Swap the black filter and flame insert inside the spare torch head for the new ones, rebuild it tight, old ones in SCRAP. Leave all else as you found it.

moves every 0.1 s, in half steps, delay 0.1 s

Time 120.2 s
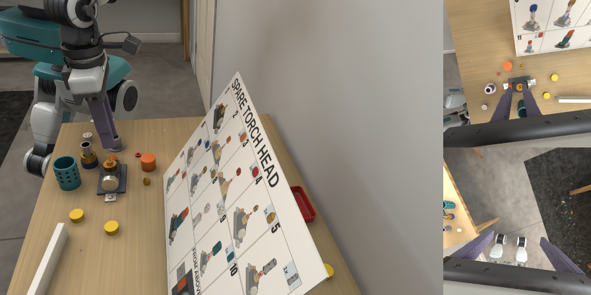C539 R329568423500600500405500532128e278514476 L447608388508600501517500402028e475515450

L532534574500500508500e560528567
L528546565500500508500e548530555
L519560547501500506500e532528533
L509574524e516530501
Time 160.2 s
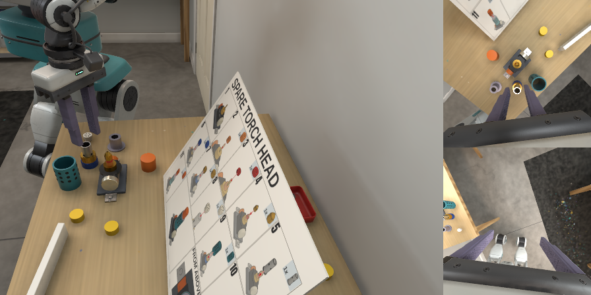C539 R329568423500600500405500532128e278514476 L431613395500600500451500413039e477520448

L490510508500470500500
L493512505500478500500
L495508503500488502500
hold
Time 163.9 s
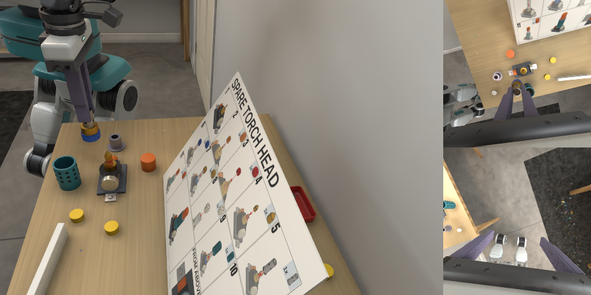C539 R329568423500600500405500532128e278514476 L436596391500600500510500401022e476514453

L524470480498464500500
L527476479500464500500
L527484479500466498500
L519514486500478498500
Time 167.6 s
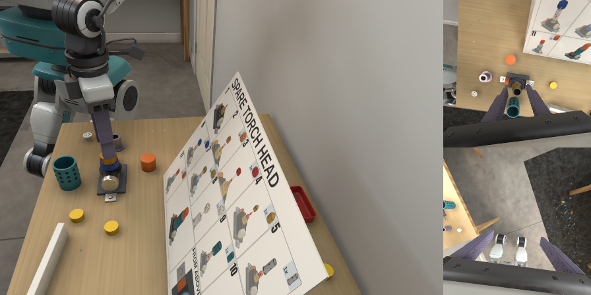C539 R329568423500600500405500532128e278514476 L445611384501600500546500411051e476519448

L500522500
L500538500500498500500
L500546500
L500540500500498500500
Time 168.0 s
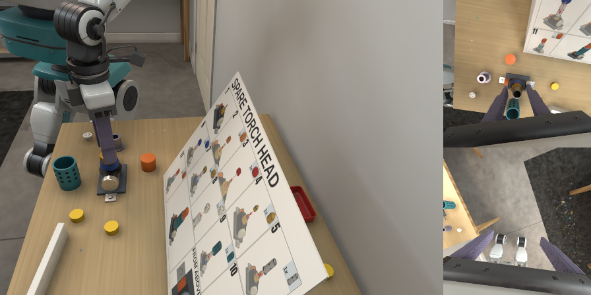C539 R329568423500600500405500532128e278514476 L445616384501600500546500411051e475520447

L500524500
L500510500
L500504500
hold
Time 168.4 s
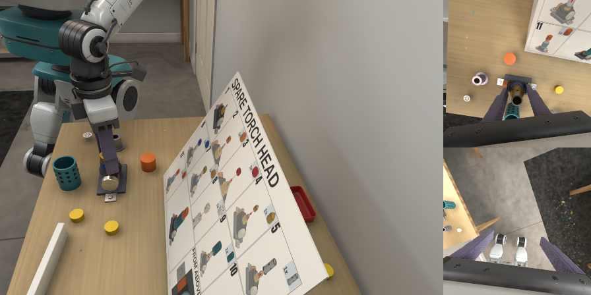C539 R329568423500600500405500532128e278514476 L445622384501600500547500412051e475522445

L500500500500500502460
L500500500500500502460
L500500500500500500460
L500500500500500498460
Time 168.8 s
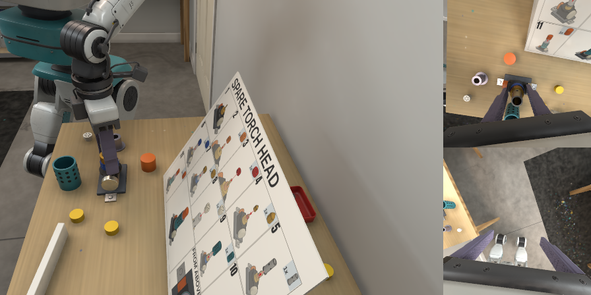C539 R329568423500600500405500532128e278514476 L445622384500600500547500412049e476522445

L500500500500500500490
L500500500500500500490
L500500500500500500490
hold
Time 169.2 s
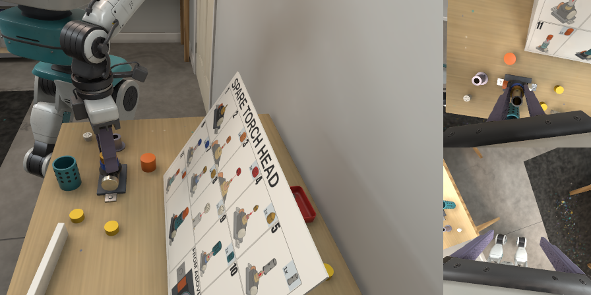C539 R329568423500600500405500532128e278514476 L445622384500600500547500412037e475522445

hold
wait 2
L500500500500544500500
L500500500500588500500
L500500500500604500500
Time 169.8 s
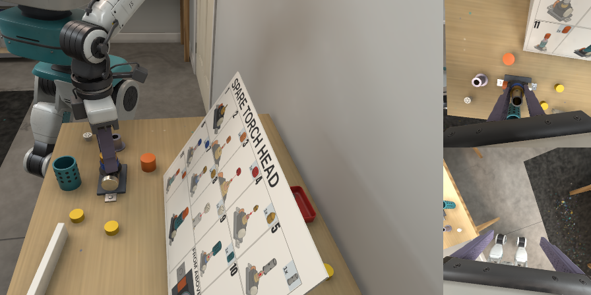C539 R329568423500600500405500532128e278514476 L445622384500600500536500407037e476523445

L500500500500604500500
L500500500500604500500
L500500500500606500500
L500500498500606500500
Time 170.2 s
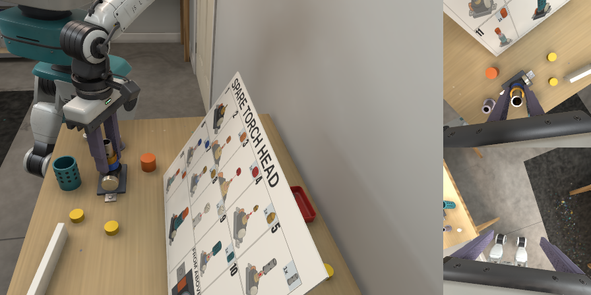C539 R329568423500600500405500532128e278514476 L445622384500600500468500405037e479527446

L500500498500606500500
L500500498500604500500
L500500498500604500500
L500500498500606500500
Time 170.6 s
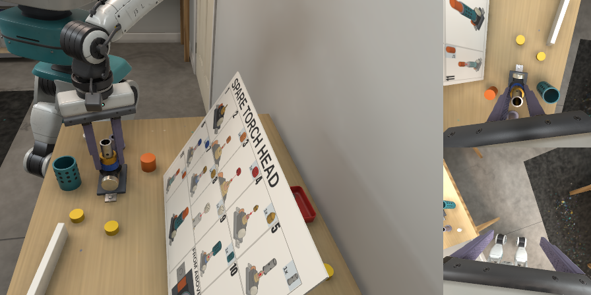C539 R329568423500600500405500532128e278514476 L445622384500600500406500465037e481530446

L498500498500606500500
L498500498500604500500
L498500498500604500500
L498500498500606500500
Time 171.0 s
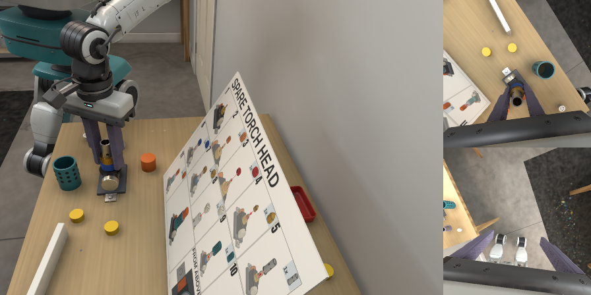C539 R330568423500600500405500532128e278514476 L445622384500600500409500542037e482533446

L498500498500606502500
L498500500500606502500
L498500500500606500500
L498500500500606500500
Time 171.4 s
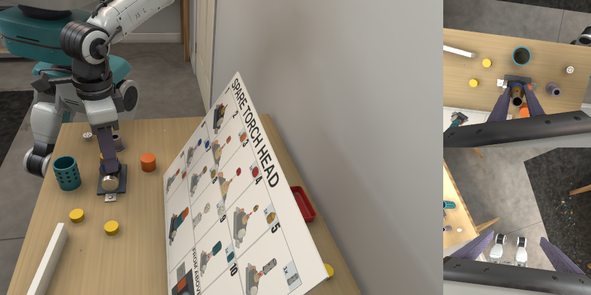C539 R329568423500600500405500532128e278514476 L445622384500600500466500594037e483535446

L498500500500604502500
L498500500500604500500
L498500500500606500500
L498500500500606500500
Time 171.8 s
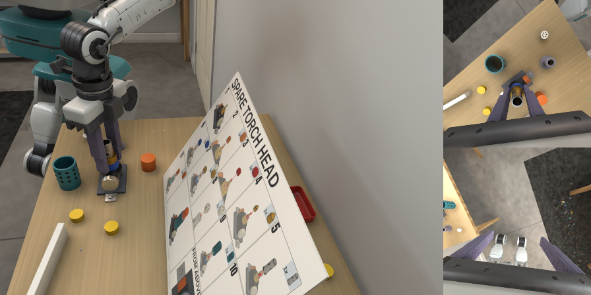C539 R330568423500600500405500532128e278514476 L445622384500600500543500590037e483536446

L498500500500606500500
L498500500502606500500
L498500500502604500500
L500500500500604500500e504512501
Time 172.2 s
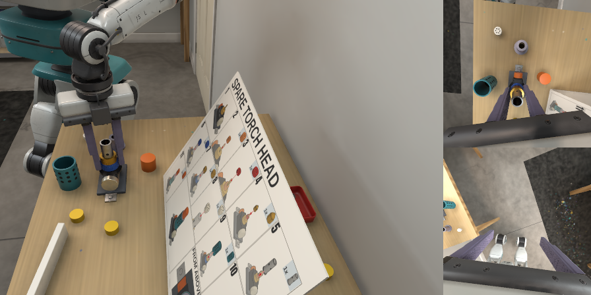C539 R330568423500600500405500532128e278514476 L445622384500600500595500532037e483537446

L500500500500598500513
L500500500500564500500
L500500500500528500500
hold
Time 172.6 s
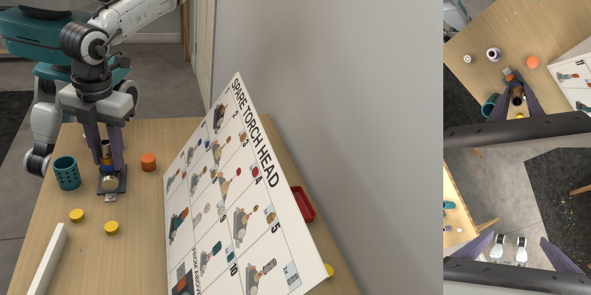C539 R329568423500600500405500532128e278514476 L445622384500600500595500470037e484538446

hold
hold
hold
hold
L500500500500454500500
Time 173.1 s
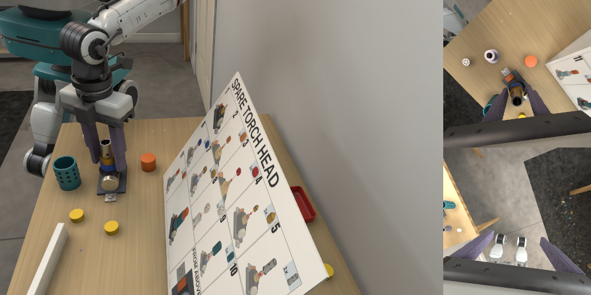C539 R329568423500600500405500532128e278514476 L445622384500600500593500464050e484538446

L500500500500408500500
L500500500500390500500
L500500500500390500500
L500500500500390500500
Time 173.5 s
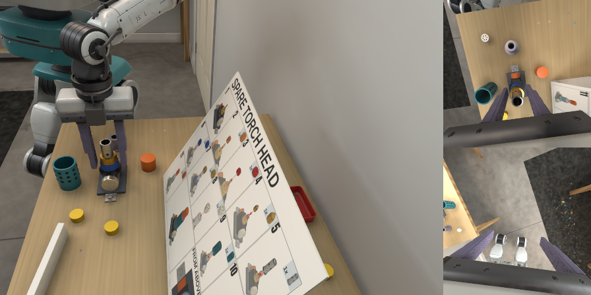C539 R329568423500600500405500532128e278514476 L445622384500600500596500528050e484537446

L498500500500390500500e500500500
L500500500500388500500
L502502500500388500500
L500500500500390500500
